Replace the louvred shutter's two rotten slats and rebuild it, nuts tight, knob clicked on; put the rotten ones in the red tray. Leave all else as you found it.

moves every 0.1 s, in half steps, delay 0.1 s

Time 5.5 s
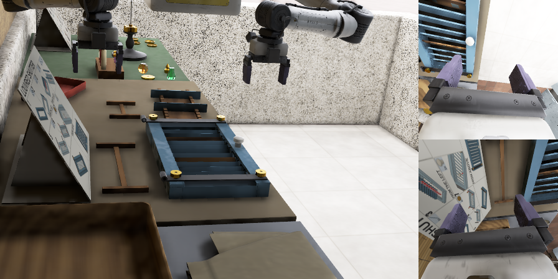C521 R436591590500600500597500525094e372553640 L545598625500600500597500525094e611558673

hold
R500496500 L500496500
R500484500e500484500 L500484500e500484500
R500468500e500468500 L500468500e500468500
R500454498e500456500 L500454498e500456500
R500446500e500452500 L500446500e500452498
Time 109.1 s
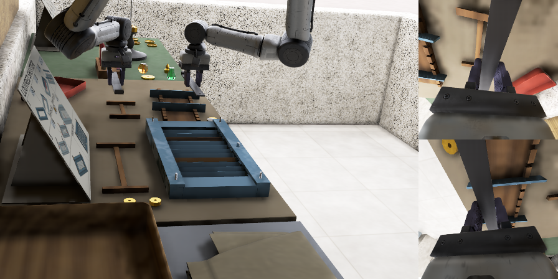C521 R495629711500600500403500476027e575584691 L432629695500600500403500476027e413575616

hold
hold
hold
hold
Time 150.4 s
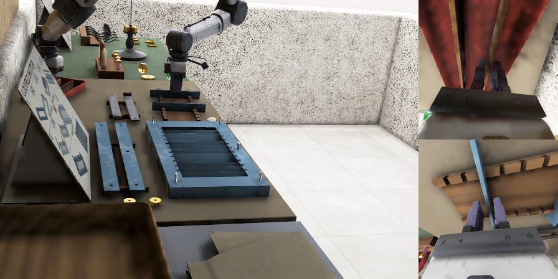C521 R480644743500600500515500401024e527575807 L367647729500600500402500522016e405564666

hold
R500500500
R500498500500500500476
hold
R500500500
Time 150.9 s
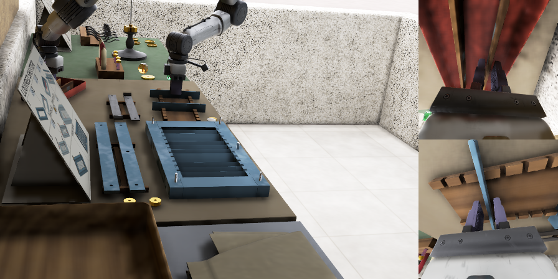C521 R480646743500600500515500401024e527576806 L367647729500600500402500522016e405564666

hold
hold
hold
hold
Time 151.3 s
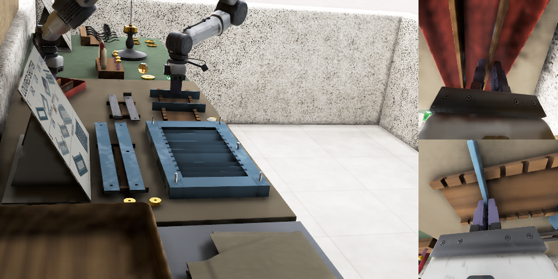C521 R480646743500600500515500401005e527576806 L367647729500600500402500522016e405564666

hold
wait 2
R500488500 L500476500
R500472500 L502448499
R500454500 L510416497e468482446
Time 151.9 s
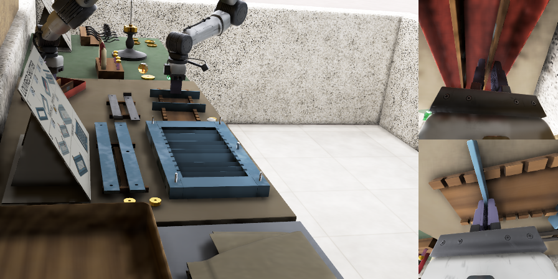C521 R480644743500600500515500401005e527575807 L368644729500600500402500522016e403564663

R494442500499500498500 L530406495500504500500e468480438
R470434505492492496500 L572432486500520500500
R437434509483482496500 L611472480500536500508
R405456515476472494500 L633498474499542498500
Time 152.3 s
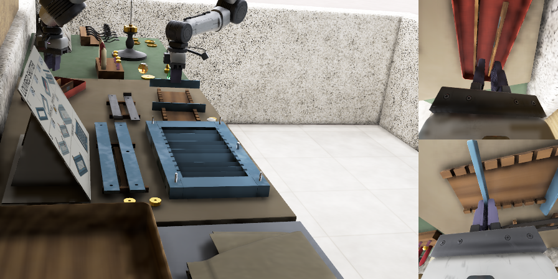C521 R478634743501600498517498402005e526574809 L374629728499600500404499527016e399561653

R384482517471466490500 L637500476499540498500
R369496519467464489500 L636502475499538498500
R369496519468464487500 L636502475499538498500
R375494519469464485500 L637502476499538498500
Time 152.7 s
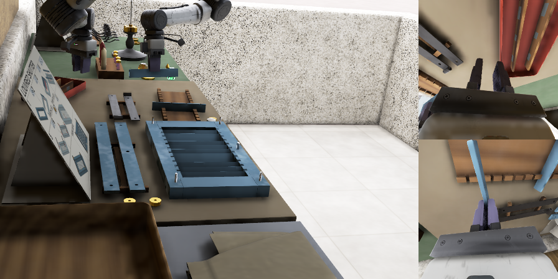C521 R456628747509597480538478410005e508573814 L401628722499600500415500553024e403566642

R375494519470464483500 L636502475499538498500e521518488
R375494522470464480500 L633502474502538499500
R376494521472464479500 L633502474502540499500
R382494521476464478500 L636502475499540498500
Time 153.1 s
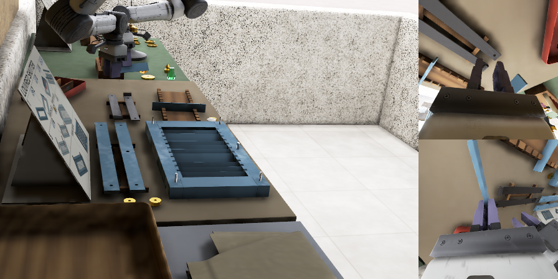C521 R430627751528589464554454430005e484571812 L429628717499600500433500574024e408570639

R393496519480468480500 L637500476499538498500
R419496516487476485500 L634500476500538500500
R448498510491484489500 L634500476500538500500
R477502507 L631500476500536500500
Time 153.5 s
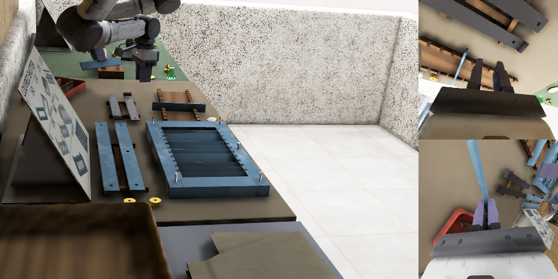C521 R408626755549577459560437451005e459568800 L456628712500600500456500590024e415576642

L620502477499534498500
L595512482499528498500
R501500502500500500500 L569522489500520500500
L538534492500512500500
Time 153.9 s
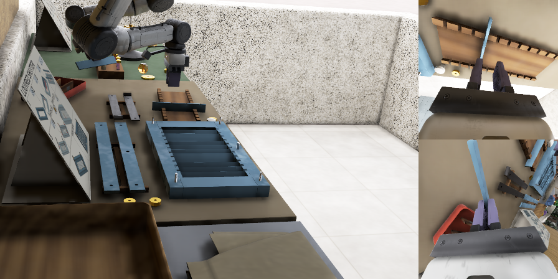C521 R405626756552576460560434454005e455566797 L481629708500600500478500598024e424582648

L519536494
L504526499
hold
hold
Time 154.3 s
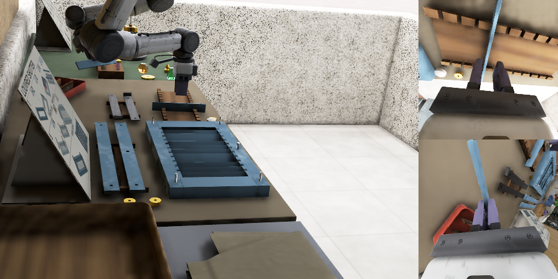C521 R405626756552575460560434454005e455566798 L486636706500600500483500599024e428584649

hold
L499514498
L499530496500502500500
L499536496
